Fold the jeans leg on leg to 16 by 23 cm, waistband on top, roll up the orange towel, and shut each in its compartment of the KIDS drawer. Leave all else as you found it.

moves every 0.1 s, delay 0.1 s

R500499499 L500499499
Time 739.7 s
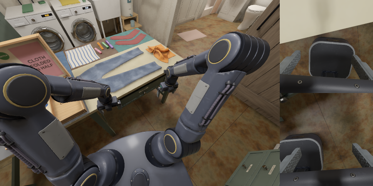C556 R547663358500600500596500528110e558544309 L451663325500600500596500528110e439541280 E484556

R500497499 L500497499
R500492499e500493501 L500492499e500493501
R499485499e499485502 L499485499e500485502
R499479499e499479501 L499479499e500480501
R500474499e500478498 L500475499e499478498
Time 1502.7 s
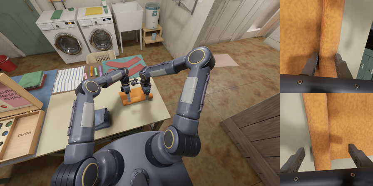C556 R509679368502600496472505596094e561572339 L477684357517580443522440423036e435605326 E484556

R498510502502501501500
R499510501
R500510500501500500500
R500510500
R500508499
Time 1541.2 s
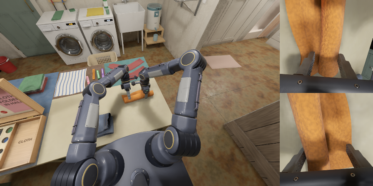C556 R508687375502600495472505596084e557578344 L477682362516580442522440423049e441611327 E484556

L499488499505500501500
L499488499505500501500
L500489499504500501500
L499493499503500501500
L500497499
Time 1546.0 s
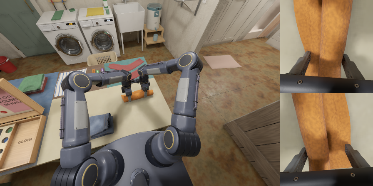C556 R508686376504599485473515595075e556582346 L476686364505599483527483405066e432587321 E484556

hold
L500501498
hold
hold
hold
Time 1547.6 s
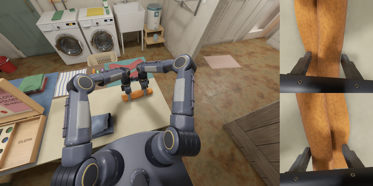C556 R507685377508596472473529592067e553587349 L476685365508596472527471408063e433593323 E484556

hold
R500500501494501498490 L499500500492500498490
R499498503489501496490 L499499502485500496490
R499499503491500497490 L499500501488500497490
hold
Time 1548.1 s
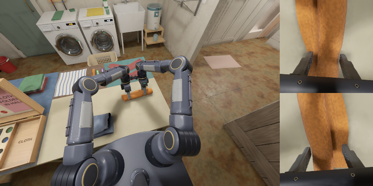C556 R507684379511593464475538589067e550591351 L476684366512591460526459413053e435599325 E484556

L500501497499500500504
R500501498500500500503
R500501498
hold
hold
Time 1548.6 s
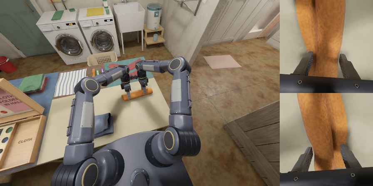C556 R507684379511592463475539589060e549592351 L476684366512590459526457413056e436601325 E484556

hold
R500500501493500498490 L499502500495500498494
R499499503487499496490 L499501501491501497500
R499500502490499497490 L499501501493501497500
R500502500496500499500
L500502497499500500500
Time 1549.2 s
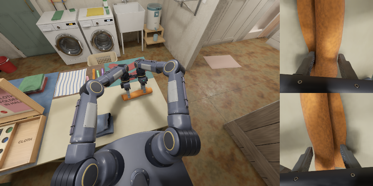C556 R507683380514587453476549583059e544598353 L476683367514587452524450417050e439607326 E484556

R500501498499500500504
hold
hold
L500502498499500500503
hold
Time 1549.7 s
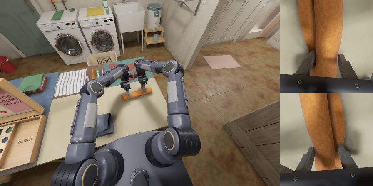C556 R507683380514586452476550583050e543598353 L476683367514586452524450417050e439607326 E484556

hold
R499501501494500498490 L500502499495500498497
R499500502489500496490 L499502500491500497500
R499501501491500497490 L500502500492500498500
L500503498497500499495
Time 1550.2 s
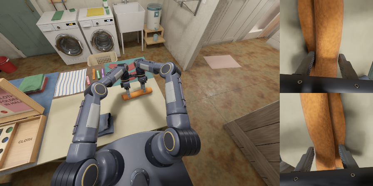C556 R507683381516582445477557579052e539603354 L475683368516583446523444421052e443613327 E484556

R500502498499500500490
R500501498500500500504
hold
hold
hold
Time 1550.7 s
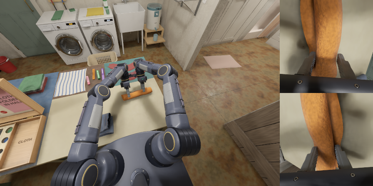C556 R506683381517580443478560577037e537606354 L475683368516581444523442422046e445615327 E484556

hold
hold
R500497499502500501500
R500492499503500501500
R500488499504500501500
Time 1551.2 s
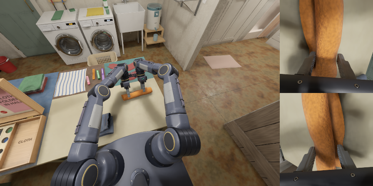C556 R507682381516581444477558578047e538604354 L475683368516581444522442422046e445615327 E484556

R500487500505500501500
R500487500505500502500
R499488500504500502500
R499492499
R500497499501500500500
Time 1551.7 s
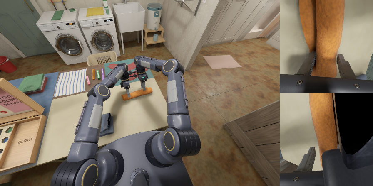C556 R506676381514586450476552582047e542596352 L475683368516581444523442422046e445615327 E484556

R500499499
hold
R499499499501500500539
R497499498507500502500
R496499498514500504500
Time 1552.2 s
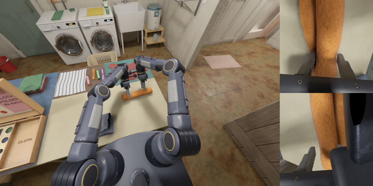C556 R506676381514587452476550583047e543595352 L475683368516581444523442422046e445615327 E484556

R495498497517500505500e521475490 L500502497499500500503
R495498497518500505500
R494498498518500505500
R494497498517500505500
R495497498517500505500
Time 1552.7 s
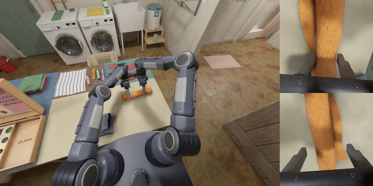C556 R504675380506598482473519594086e552581346 L475683368516581444523441422048e446616327 E484556

R495497498516500505500
R496498498510500504500
hold
R500499499 L500503498500500500497
L500503498500500500490
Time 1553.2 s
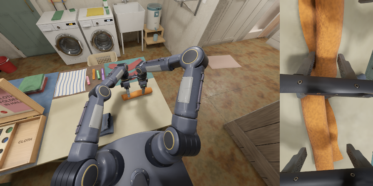C556 R502675380500600500472500596086e556573341 L475683368516581444523441422048e446616327 E484556

L500503497500500500490
L500503497500500499490
hold
L499501498500500500509
hold
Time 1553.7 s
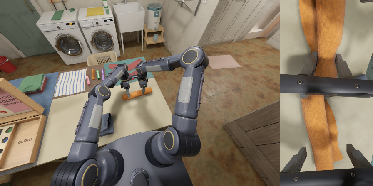C556 R502675380500600500472500596086e556573341 L476683367517581444522441422043e445616327 E484556

L499503498
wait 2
R500503499
R500507498500499499500
R500511498500498499500
R499514498500497500500
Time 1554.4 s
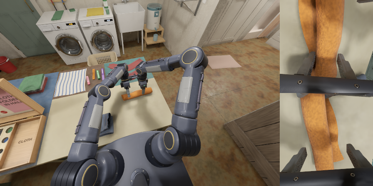C556 R502676380500600500472500596086e555574342 L475683368516581444523442422047e445616327 E484556

R500515498500497500500
R500515498
R500515499501499500500
R500514499501499500500
R500512498
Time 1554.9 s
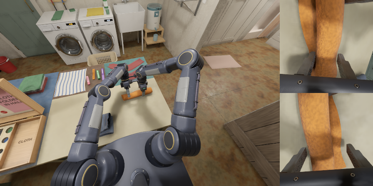C556 R502684379500600500468500595086e554578344 L476683368516581444523442422047e445616327 E484556

R500508499
R499504499
hold
hold
hold
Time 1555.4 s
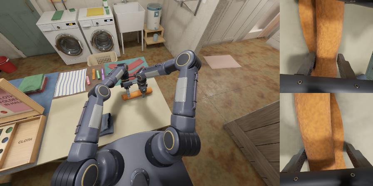C556 R502688379500600500467500594086e553580346 L476683368516581444523442422047e445616327 E484556

R500499499500500500497
R500499498500500500496
hold
R500499498
R500498498500500500497
R500499498
R500499498499500500497
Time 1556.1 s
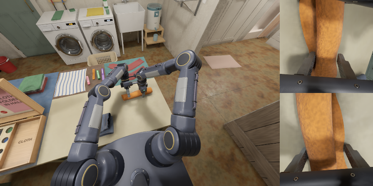C556 R502688378500600500467500594079e553579345 L476683368516581444523442422047e445616327 E484556

R500499497
R500499498500500500497
R500499498
R500499498500500500497
hold
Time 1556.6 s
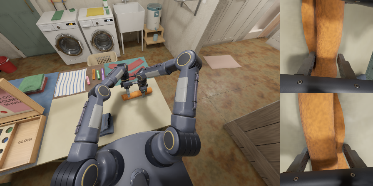C556 R503688378500600500467500594073e554579345 L476683368516581444523442422047e445616327 E484556

R500499498500500500497
hold
R499499499500500500497
hold
R499499499500500500497
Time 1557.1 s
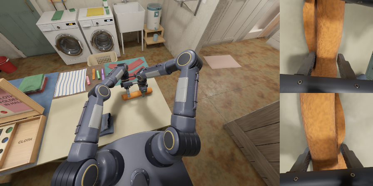C556 R503688377500600499467501594064e554579345 L475683368516581444523442422047e445616327 E484556

hold
R500500499501500500497
hold
R500499499500500500497
hold
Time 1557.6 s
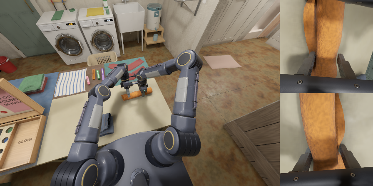C556 R503688377500600500467500594058e554579345 L475683368516581444523442422047e445616327 E484556

R500499499500500500497
L499499499
R499499499500500499497
L500500498
R499499499500500500497
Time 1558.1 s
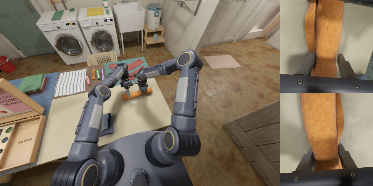C556 R503688377500600500467501594049e554579345 L475683368516581444523442422048e445616327 E484556

hold
R500500499500500500497 L500499498
hold
R500500499500500500497
hold
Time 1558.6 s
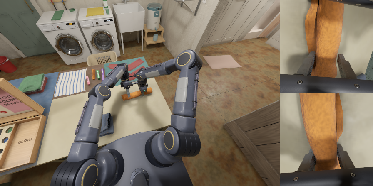C556 R503688377500600499467501594043e554579345 L476683368516581444523442422048e445616327 E484556

R500499499500500500497 L499500498500500500506
hold
R500500499501500500497
hold
R499500499500500500497
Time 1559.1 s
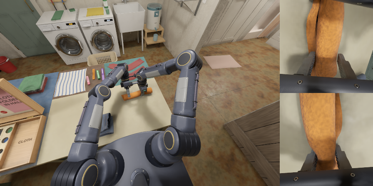C556 R503688377500600500467500594035e554579345 L476683368516581444523441422051e445616327 E484556

hold
R500500499500500500497
hold
R500500499500500500497
hold
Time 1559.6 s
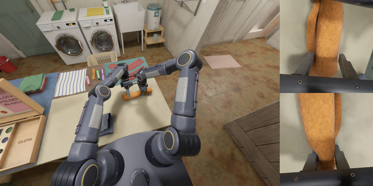C556 R503688377500600500467500594030e554579345 L476682368516581444523441422053e445616327 E484556

L499500499
L499499500502500500500
L498498500504500501500
L497492501507500502500
L497486502510500503500
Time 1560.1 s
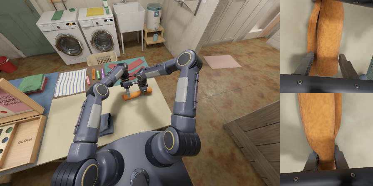C556 R503688377500600499467501594028e554579345 L475682368515583447523445420054e444613327 E484556

L498483501512500504500
L498482500513500504500
L498483499514500504500
L498483497514500503500
L499486496511500503500
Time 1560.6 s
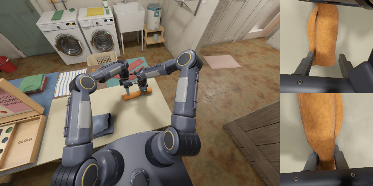C556 R503688377500600499467501594028e554579345 L474673369509594468526467409054e435593323 E484556

L499490496507500502500
L500494497504500501500
hold
hold
hold
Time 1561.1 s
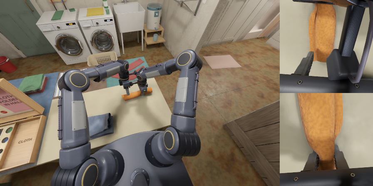C556 R503688377500600500467500594028e554579345 L474670368507597477527476407054e432583319 E484556

R500494498 L493495496502498501503
R500487498 L485490492504496502500
R500481497501500500497 L477486488506493502500
R500480496501500500496 L473485486508490503500
R500481496500500500508 L473486485508487502500
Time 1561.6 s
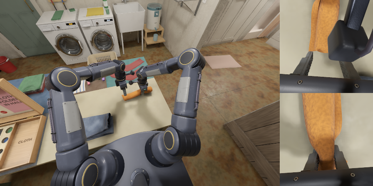C556 R503682377500600500467500594028e555576343 L467666364505599484535483408057e427576314 E484556

R500483496 L474489485508485501500
R501486495500500500497 L476491485507485500500
R501486494 L475491484507484500500
R501487494 L476491484507484500500
R501487494500500500508 L477492485507484501500
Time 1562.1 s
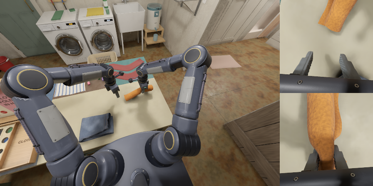C556 R503674375500600500467500594024e557570339 L454660357506600500560497420057e417561300 E484556

R502488493500500500497 L478492484508484501500
R502489492 L478493484508484500500
R502489492 L479493484507484500500
R502490492500500500508 L480494484507484500500
R503492492 L481495484507484500500
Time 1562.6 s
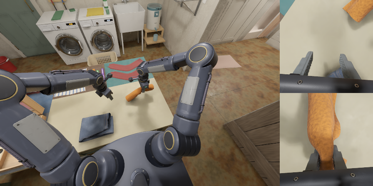C556 R504668371500600500467500594023e558566336 L442657349503599516581507442057e414551285 E484556

R503493491 L481495484507484500500
R502493491 L483495484508484501500
R502494490 L483496483508484501500
R503496489 L484496483507484501500
R503497489 L486497485507485500500
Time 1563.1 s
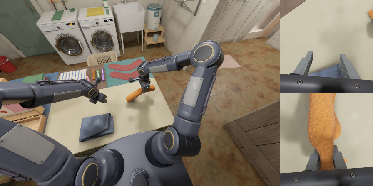C556 R506665367500600500467500594024e560562332 L432655341496595529594514469057e416543273 E484556

R503498491 L490498487506487500500
R502498493 L493499490504490500500
L496499495502495500500
hold
L500500499
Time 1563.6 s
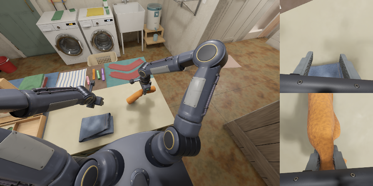C556 R507665364500600500467500595024e561560330 L428654336490593535598515487057e420540266 E484556

hold
hold
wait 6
R501503499
R502507499
R503512500
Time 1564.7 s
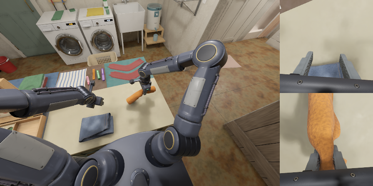C556 R507666364500600500467500594024e561560330 L428654336490593535598515487057e420540267 E484556

R504515501
R504517501
R504517500e501511509
R504517500
R504517500
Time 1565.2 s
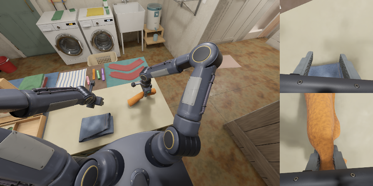C556 R509674364500600500467500595024e561564334 L428654336490593535598515487057e420540266 E484556

R504517500
R504516500
R504516501
R504516501
R503513500
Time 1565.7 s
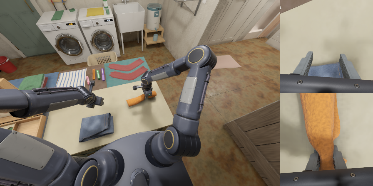C556 R511684365500600500467500594024e560570338 L428654336490593535598515487057e420540266 E484556

R503510499
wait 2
R500500499
hold
R500500499500500500540
R500500499500500500540
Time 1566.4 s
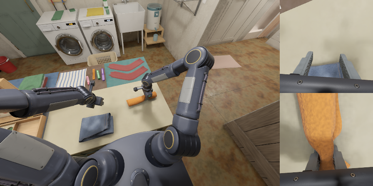C556 R512687365500600500467500595024e560572340 L428654336490593535598515487057e420540266 E484556

R500500499500500500540
R500500499500500500540
R500499499500500500538
hold
hold
